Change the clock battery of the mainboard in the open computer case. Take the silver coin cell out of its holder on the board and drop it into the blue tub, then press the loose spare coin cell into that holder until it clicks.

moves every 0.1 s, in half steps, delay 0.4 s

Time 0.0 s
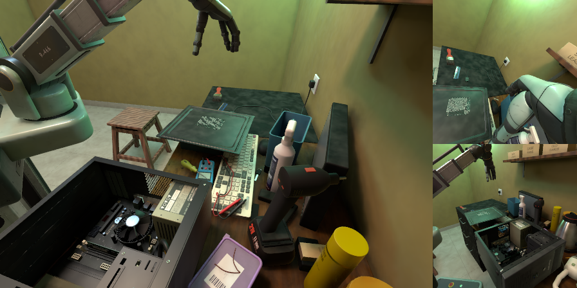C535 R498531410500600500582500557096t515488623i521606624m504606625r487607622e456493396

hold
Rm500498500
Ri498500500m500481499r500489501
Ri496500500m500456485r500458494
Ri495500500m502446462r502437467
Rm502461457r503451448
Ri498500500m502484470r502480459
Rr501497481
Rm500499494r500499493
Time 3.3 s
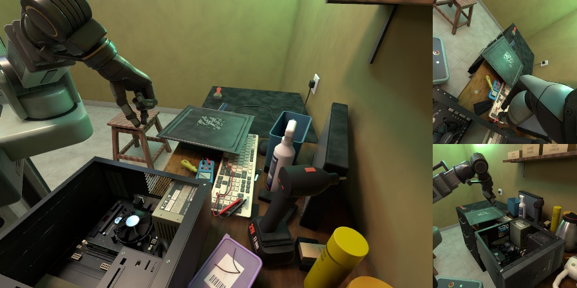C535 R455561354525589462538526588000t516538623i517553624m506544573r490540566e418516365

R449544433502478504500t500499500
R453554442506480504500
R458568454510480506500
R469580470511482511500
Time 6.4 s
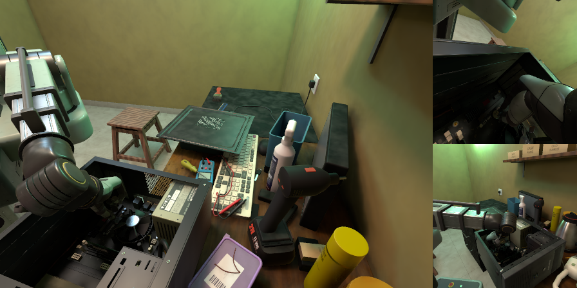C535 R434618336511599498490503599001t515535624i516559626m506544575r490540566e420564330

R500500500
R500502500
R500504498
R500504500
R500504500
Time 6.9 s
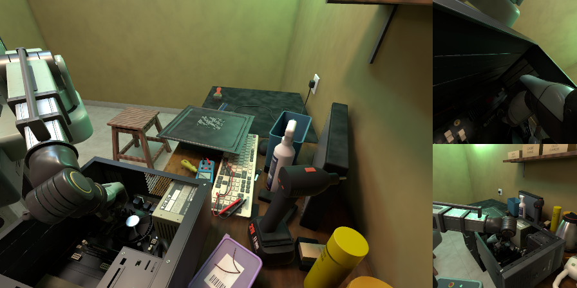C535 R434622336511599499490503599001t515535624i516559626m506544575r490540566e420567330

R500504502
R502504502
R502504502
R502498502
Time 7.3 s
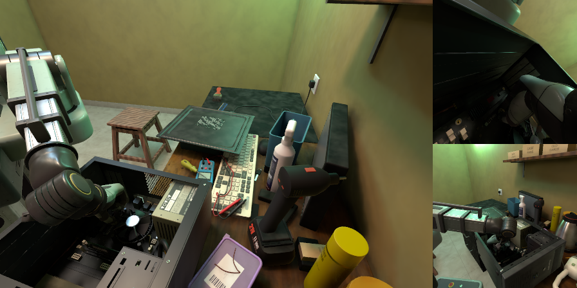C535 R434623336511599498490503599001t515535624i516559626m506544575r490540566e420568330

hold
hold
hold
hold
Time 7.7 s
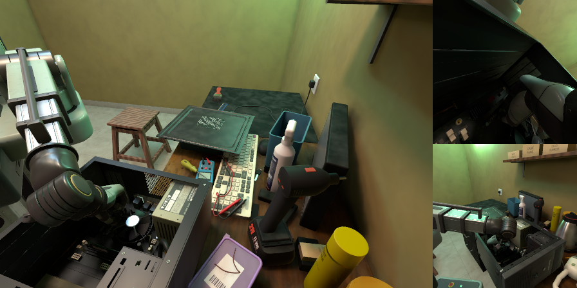C535 R434624336511599499490503599001t515535624i516558626m506544575r490540566e420568330

hold
Ri499502500
R500500500
R500502500
hold
R502500502
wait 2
R502498502
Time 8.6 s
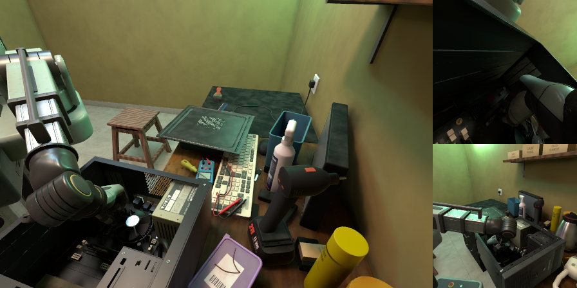C535 R433624336511599499490503599001t515535624i516559625m506544575r490540566e420568330

R502494502
hold
R500498502i499500500
R500504502i500499500
R500508502
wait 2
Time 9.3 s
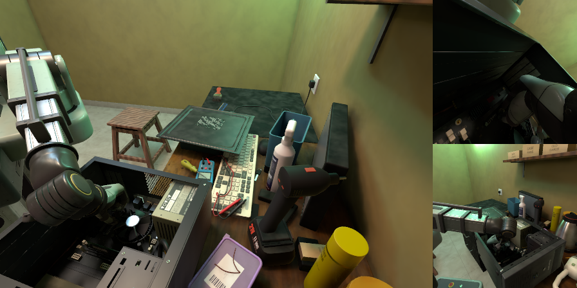C535 R434623336511599498490503599001t515535624i516560626m506544575r490540566e420568330

hold
Rt500503500i500497500
Rt500505500i500495500
Ri501495500
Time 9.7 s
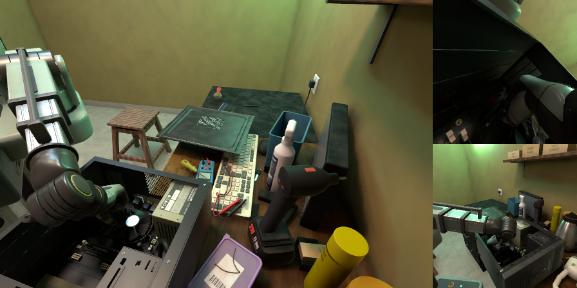C535 R433624336511599499490503599001t515535624i516559625m506544574r490540566e420568330

Rt500506500i501493500
Rt501504499
Rt501508497i501490497m500500499r500500499
Rt502514495i503484495m500500497r500500497
Rt502517494i503482493
Rm500500497r500500497
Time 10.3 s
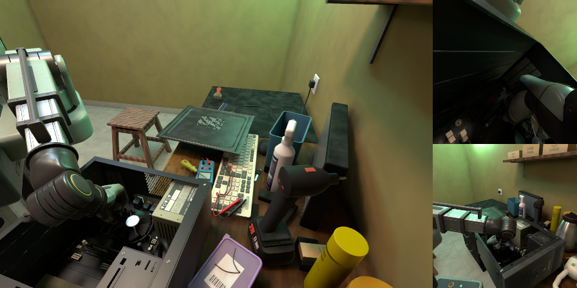C535 R433624336511599499490503599000t514538625i516556626m506544574r490540566e420568330

Rm500500497r500500497
Rm500500497r500500497
Rm500500497r500500497
hold
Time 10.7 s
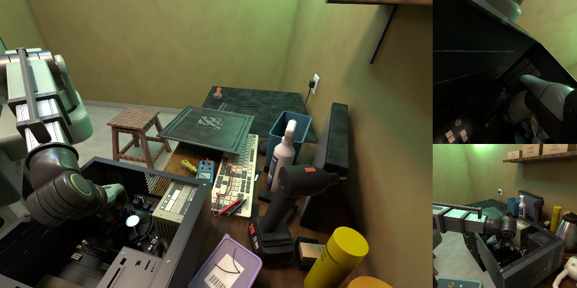C535 R433624336511599499490502599000t514539625i516553626m506544572r490540564e420568330

Rm500500497r500501497
R502502500
R502498498m500500497r500501498
R502492498
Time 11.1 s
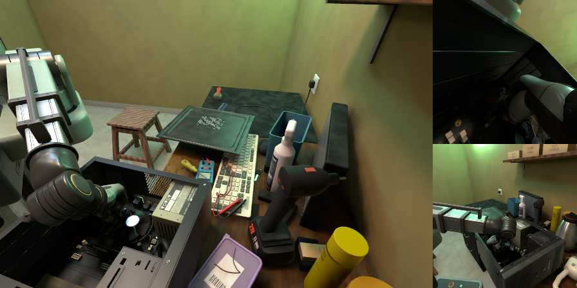C535 R433624336511599499490502599000t514538625i516553626m506544568r490540560e420568330

R502486500m500501498r500501499
R502476502
R502472502t502515495i502486495m500501499r500501499
R502474500t502511497i502490497r500501499
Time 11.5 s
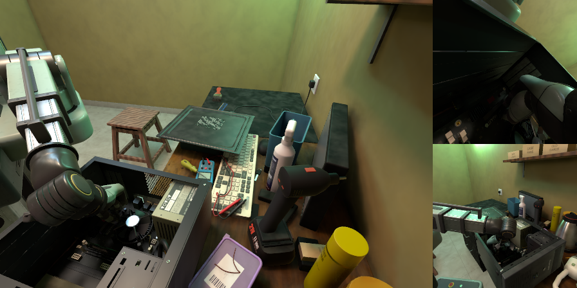C535 R433624336511599499490502599000t514538625i516553626m506544565r490541557e420568330

Rt502509497i502492497r500501500
R500494502m500500501r500500501
hold
Rt501510497m500499502r500499501
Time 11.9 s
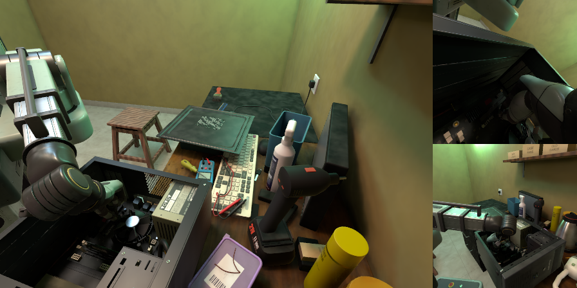C535 R434619336511599498490503599000t514539625i516553626m506545563r490543556e420565330

hold
R500486498
R497460490496502498500
R495428484492506496500
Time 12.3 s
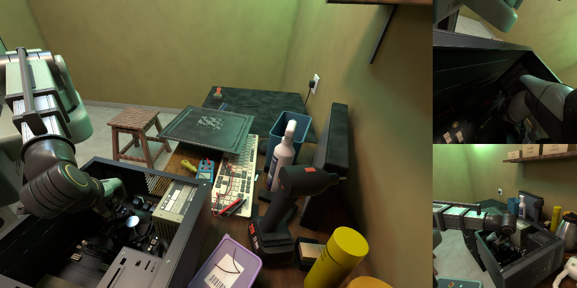C535 R433618336511599498490503599000t515537625i518550625m506545564r490543557e420564330

R495402478487508489500
R499386480481512485500t501513496i500494497
R503380486477514483500t502514496i501492497m500501499
R508378494477514483500t502516495i501491496r500501499
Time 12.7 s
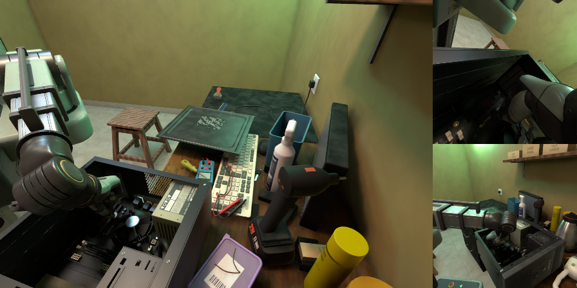C535 R433614335512599497490504599000t514537625i518550625m506544565r490542557e420561330

R512378499477514481500t502517495i502490496m500501498
R530390509481512481500t502519494i502489495
R557410525485510483500t502520493i502488495
R584442542
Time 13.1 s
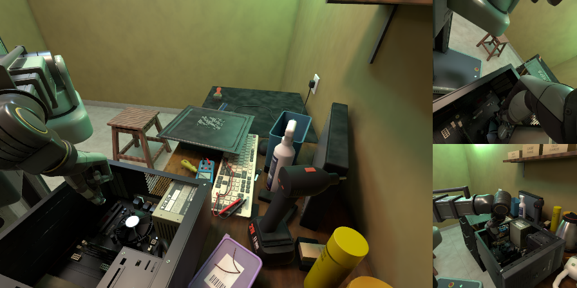C535 R433593331520597484499517599000t514536625i517549625m506545564r490542557e414543332

R601472555498500494500
R609492559502498498500
R611500562506498498500
R613502562
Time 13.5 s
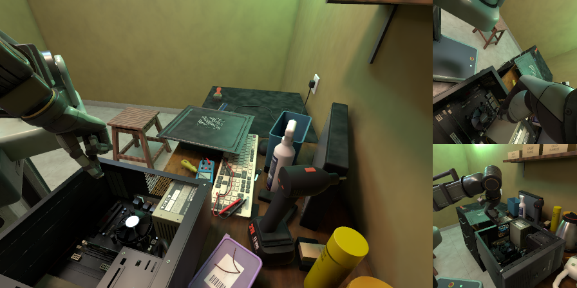C535 R440573333529591471509528596000t514537625i519550625m506545563r490543556e412526339

R611504562506500500500
R611502564508500500500
R611502562508502500500
R611502562508502500500
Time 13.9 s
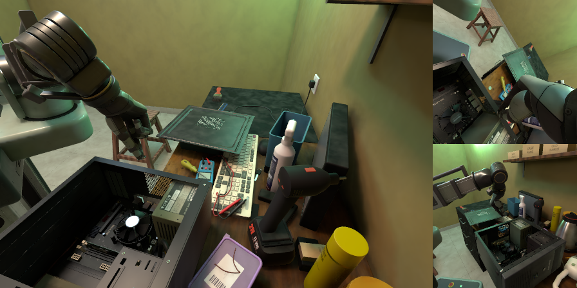C535 R460571343530591473508526596000t514538625i519552626m506545563r490543556e427523347

R613502562508504502500
R613502562508504502500
R613502562508506500500
R611502562508508500500
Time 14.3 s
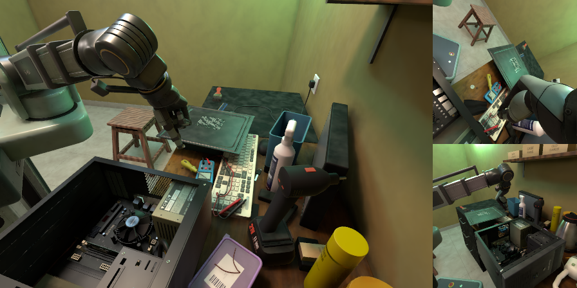C535 R481572355529593476509523597000t514538625i519552626m506545563r490543556e445524353

R611502564508508500500
R611502564508508502500
R611502562508510502500
R611502562510510502500
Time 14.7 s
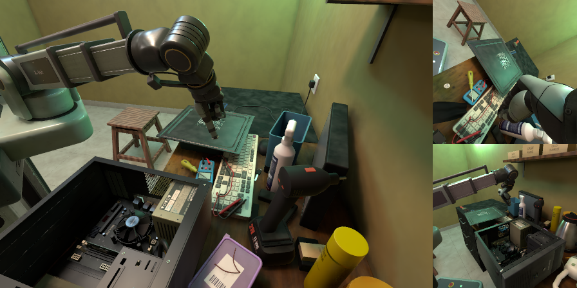C535 R501572366526594479512518598000t514538625i519552626m506545563r490543556e464524360

R611502562510510502500
R611502560510512502500
R609502559510512502500
R609510559510512504500
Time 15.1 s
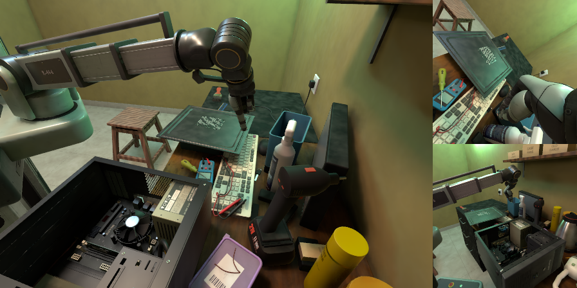C535 R522573378523596482517514598000t514538625i519552626m506545563r490543556e484524367

R607522559510514506500
R596532553510514508500
R578538544510512506500
R553530529506508504500
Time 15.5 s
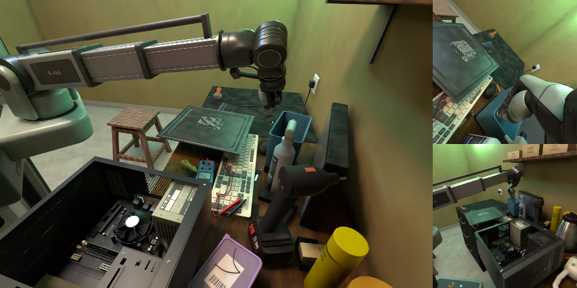C535 R542574389519597487524508597000t514538625i519552626m506545563r490543556e503525374

R525516515
hold
hold
hold
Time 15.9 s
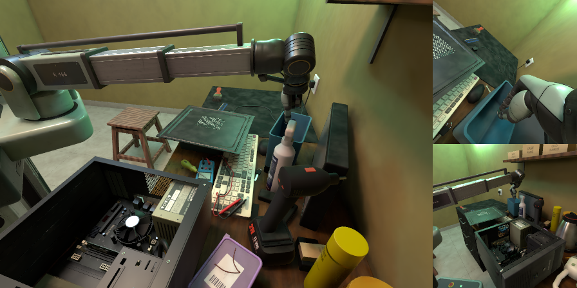C535 R559580399513599491532504595000t514538625i519552626m506545563r490543556e522530380

hold
hold
R498498500
hold
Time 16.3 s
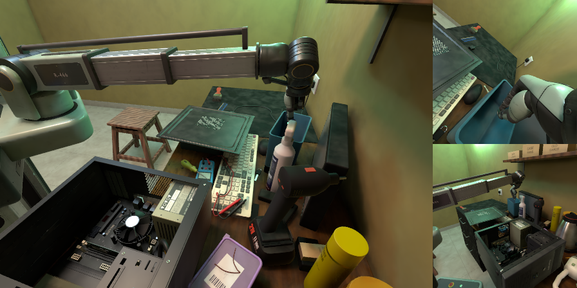C535 R561581400513599492533504594000t514538625i519552626m506545563r490543556e525532382

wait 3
R500496500t502511496i500490496m500499502r500499502
Rt501500498i498501498m500498507r500499505
Rt501493499i498510499m500500508r500497507
R500498502t501492500i498511500m500500506r500498507
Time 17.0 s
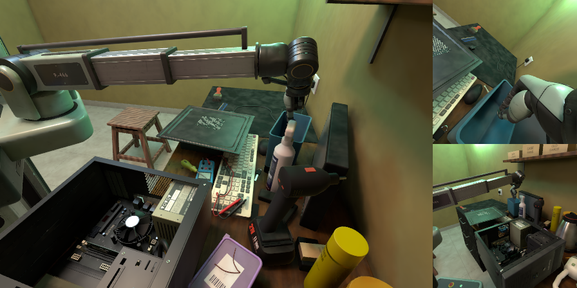C535 R561581400513599492533504594000t514538625i519552626m506545563r490543556e524532382

Ri498510500m500500502r500499505
Ri499504500m500500502
Rt500499500m500500502
hold
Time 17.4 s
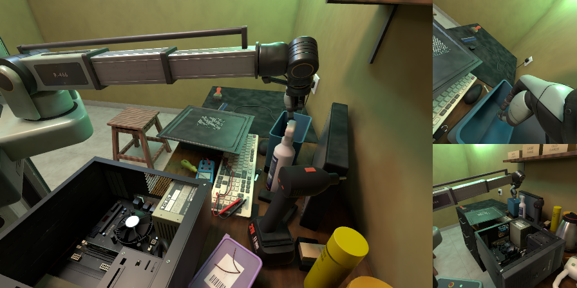C535 R561581399513599492533504594001t515535624i517557625m506544570r490540562e524532381

Rm500500501
Rm500500501
R494496500500502500500t500503500i500499500
R474484493500502498500t500505500i500497500
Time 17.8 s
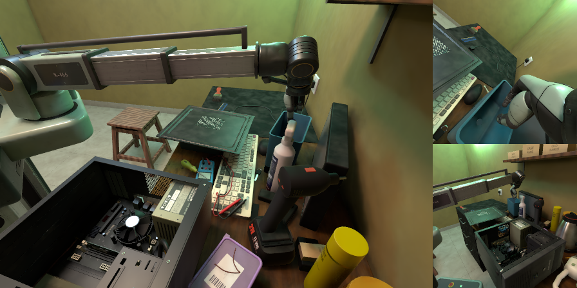C535 R561581400513599492533504594009t515530624i515564625m506544573r490540566e524532382

R449472485500504496500
R419466478498508494500i500496500
R401472475498512494500t500502499i500498499
R391488473500516498500t499500500i500501500
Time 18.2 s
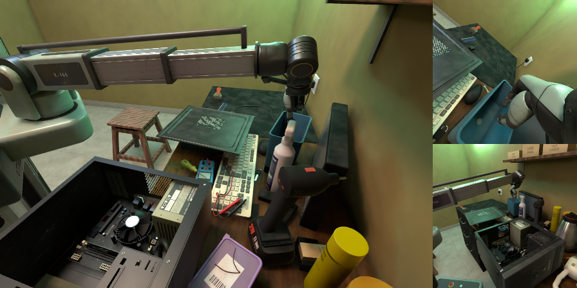C535 R560580399513599492533504594007t515532624i515563625m506544574r490540566e524532382

R389504470500518502500i500501500
R389514470502520504500t500504499i500496499m500499499r500500499
R389516468502520504500t501510497i501490497m500500497r500500497
R389518468502520502500t502513495i502488496m500500497
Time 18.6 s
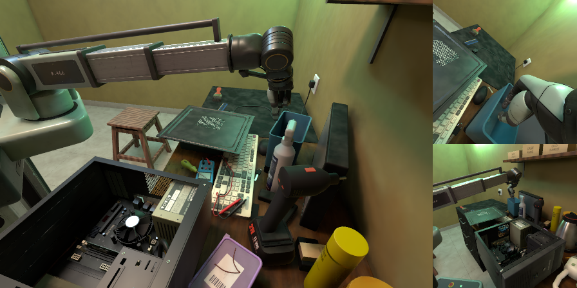C535 R545575395516598490539503592001t516536624i516559625m506544574r490540566e509528380

R389518468500522502500m500500497r500500497
R389518470502522504500t500502500i500499500m500500497r500500497
R389516470502524504500t499496502i499504502m500500497r500500497
R389518470502524504500t499493502i499507502m500499500r500500499
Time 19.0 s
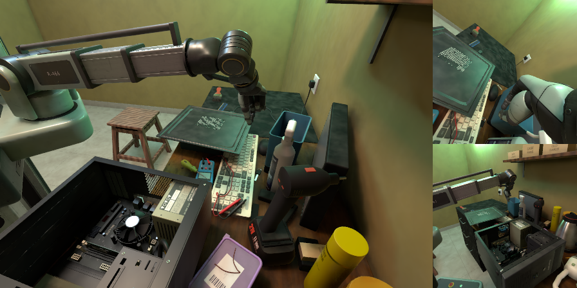C535 R524577389513599490550502586000t516541622i517554623m506544572r490540564e486530376

R389518470502524504500i499504502m500500502r500500505
R389518468502526504500t500496501
R391518469502526504500m500500502r500500504
R393526471502528502500m500500502
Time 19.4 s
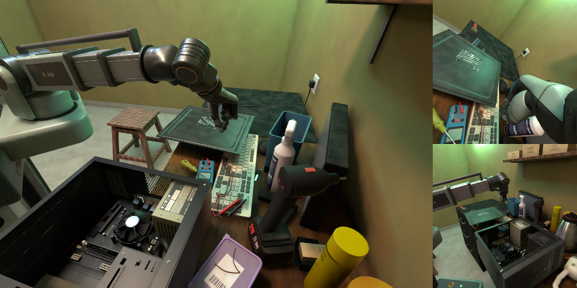C535 R503581383510599489563502578000t515540623i516556624m506544569r490540560e463533374

R399538473502526502500m500500502
R411560476502524502500m500500502
R431578481500520502500
R461598488500512504500m500500501
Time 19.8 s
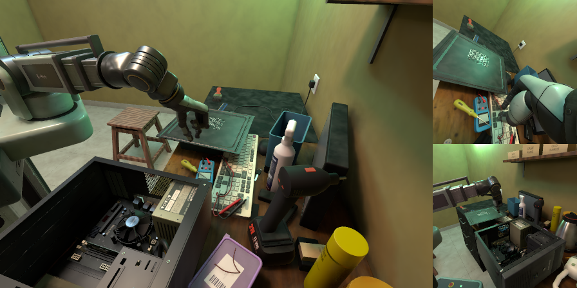C535 R482585377507599490575502566001t515535624i516559626m506544571r490540566e441537373

R484604493
R498594498
R500572502498500500500
R500538504
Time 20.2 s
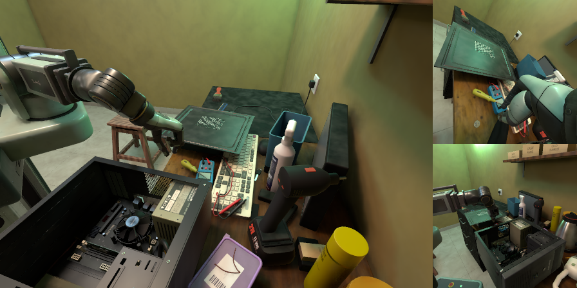C535 R466597372504599490584501554001t515535624i516559626m507544574r490540566e423545373

R500514504
hold
hold
hold
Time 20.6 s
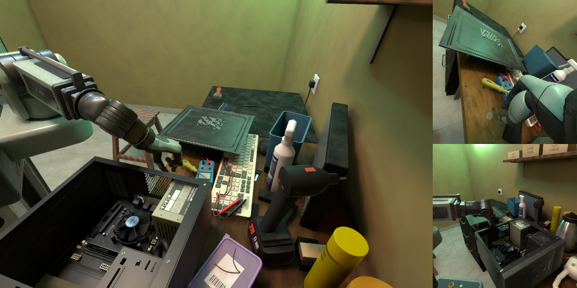C535 R465613372503599490584502554001t515535624i516559626m507544574r490540566e421558373

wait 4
R502526506
R502552508
R500564508
R500554504
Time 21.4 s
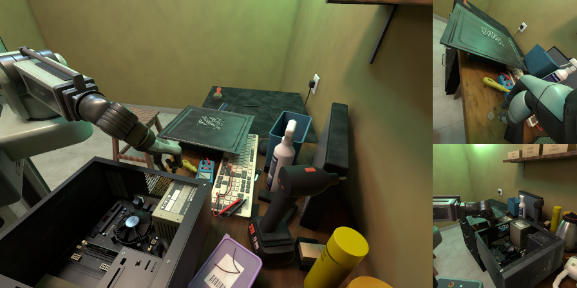C535 R465614372503599490584503554001t515535624i516559626m507544574r490540566e421560373

R500534502
hold
hold
hold
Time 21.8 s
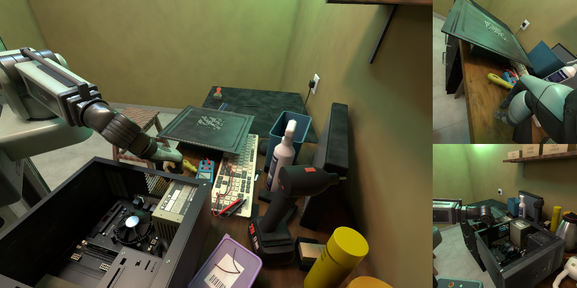C535 R465623373503599490584503554001t515535624i516559626m507544574r490540566e421566374

hold
R502500500
R502504500
hold
R502506500
R502504500
R502506500
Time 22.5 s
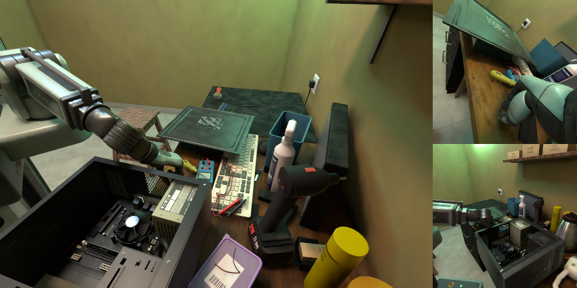C535 R464626373503599490584503554001t515535624i516559626m507544574r490540566e421569374

R500500500
hold
hold
hold
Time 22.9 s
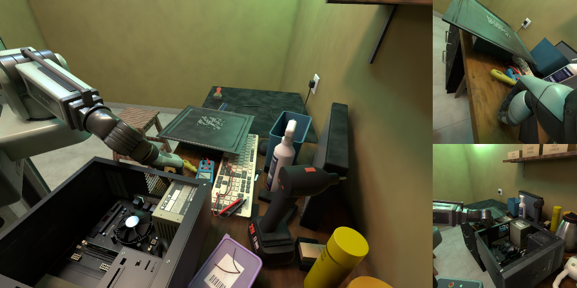C535 R465627373504599490584502554001t515535624i516558626m507544574r490540566e421570374

R502500502
hold
Ri500501499
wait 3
R500500500t500503499
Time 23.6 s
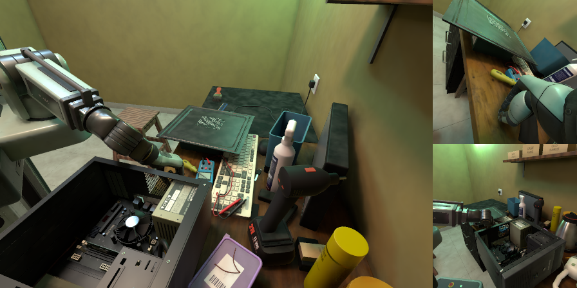C535 R465627373504599490584503554001t515535624i516558626m507544574r490540566e421570374

Rt501508498i501495499m500500498r500500499
Rt502513496i502489497m500500497r500500497
R502502500t502512496i502489496m500500497
Rt501510496m500500497r500500497
R500504500t501508497i501493497m500500497r500500497
Rt501507498i501495498m500500497
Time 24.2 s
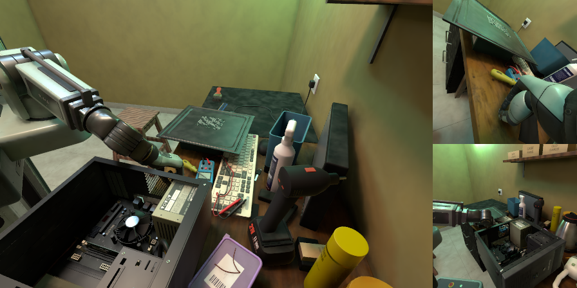C535 R465627373504599490584503554000t515539623i516557624m507544573r490540565e421570374

Rt501508498i501493498m500500497r500500497
Rt501510497i501490497m500500497
Ri501491497m500500497r500501497
Rt501510496m500500497
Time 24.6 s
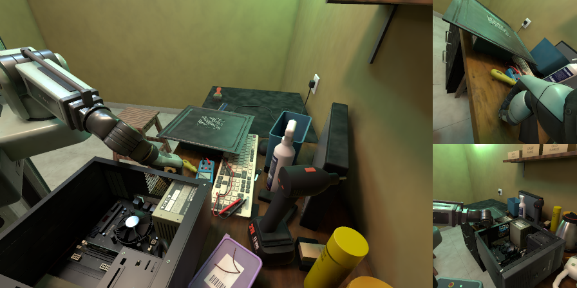C535 R465627373504599490584502554000t515539623i516557624m507544569r490540561e421570374

Ri502490496
Rt502511496m500501498r500501499
hold
hold
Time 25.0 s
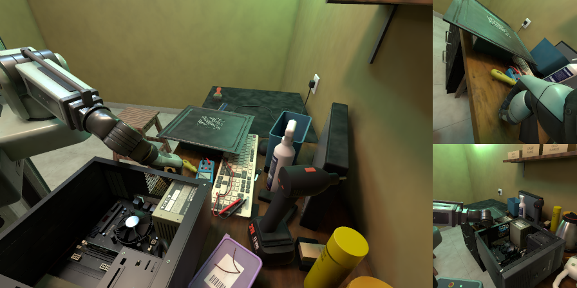C535 R464627373504599490584502554000t515539624i516557624m507544565r490541558e421570374

R502492502r500501499
R502478500
R504448500
R504420498
R508396496502500498500
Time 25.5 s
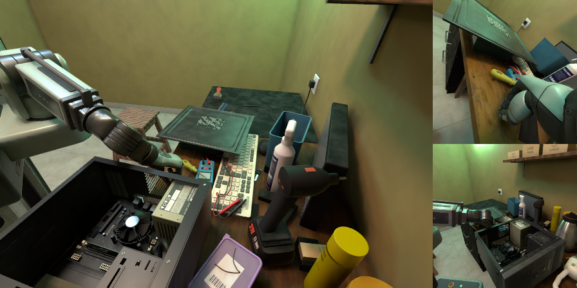C535 R465627373504599490584502554000t515539624i517557624m507545563r490542556e421570374

R510386493
R512382493
R512382493
R508380490498498500500
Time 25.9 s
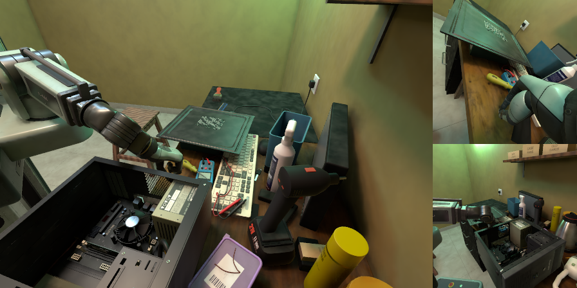C535 R465619373504599490584503554000t515539624i517557624m507545563r490543556e421563374

R503384482494494500500
R486394467486482499500
R466412450476470499500
R447438435470460499500
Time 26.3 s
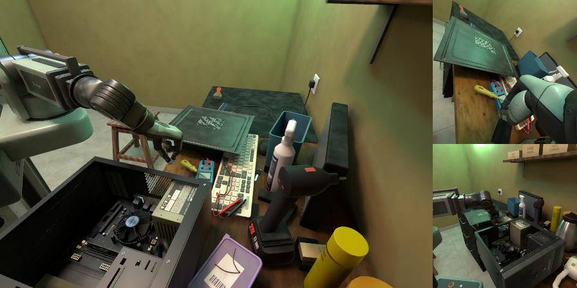C535 R467597371504599491584501554000t515539624i517557624m507545563r490543556e423547372

R438464425468454498500
R432484421470448501500
R430492420474444505500
R430494418480442507500
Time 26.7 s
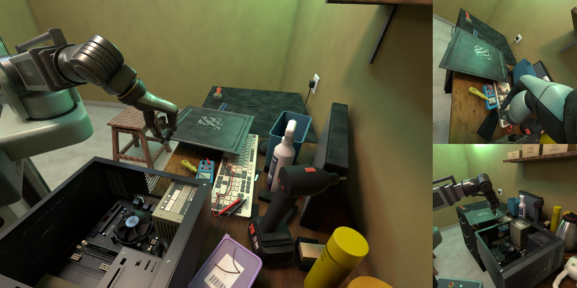C535 R464577365507598483579506562000t515539624i517557624m507545563r490543556e422531369

R428496416486442507500
R426508416490440505500
R428524420496442506500
R441556439503450510500
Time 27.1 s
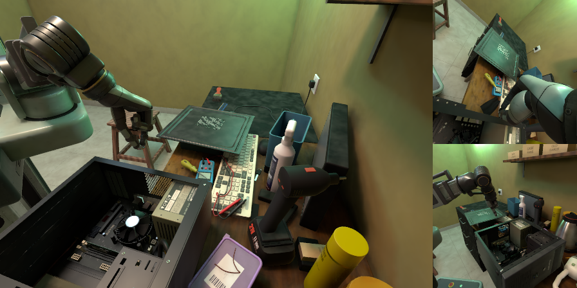C535 R452572351515594468556519581000t515539624i517557624m507545563r490543556e415526359

R460586462511462515500
R479608485517472517500
R490614498521480519500
R494616508521486519500
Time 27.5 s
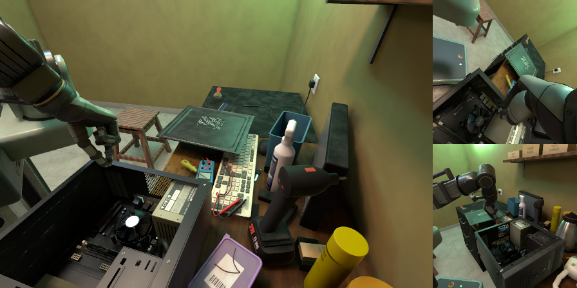C535 R439574335525592469521526594000t515539624i517557624m507545563r490543556e410526344

R497616516521488519500
R503614524517490515500
R509608526513492513500
R509584520510494506500
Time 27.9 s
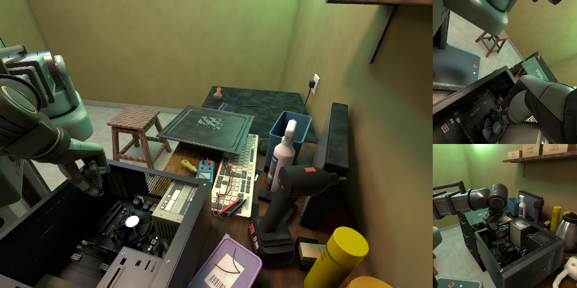C535 R433592331521596483499517599000t515539624i517557624m507545563r490543556e413540333

R505556510
R502528504
hold
hold
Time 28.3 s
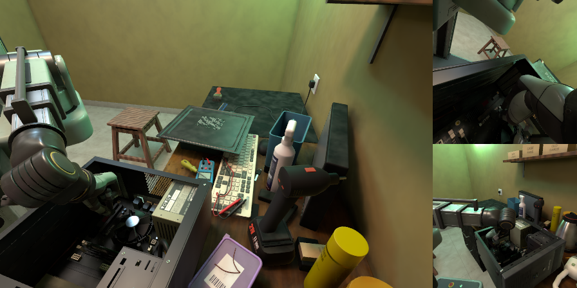C535 R433614335512599496491505599000t515539624i517557624m507545563r490543556e419560330

hold
hold
hold
R502500500
